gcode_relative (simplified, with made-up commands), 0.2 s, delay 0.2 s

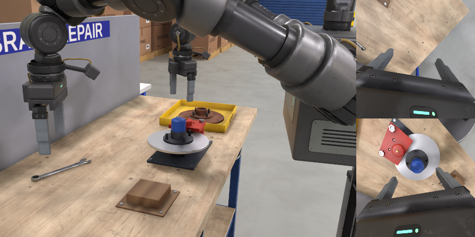R 468 -260 233, 0 0 -100, -68 73 0, 101. L 620 313 270, 0 0 -100, -27 96 0, 110. Base. Camera 234 946 544, 19 -93 -31, -98 -21 3

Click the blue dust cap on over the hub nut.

T1 G91 G1 X-18.1 Y-37.5 Z-19.9 A0.0 B0.0 C-4.1 S39.5
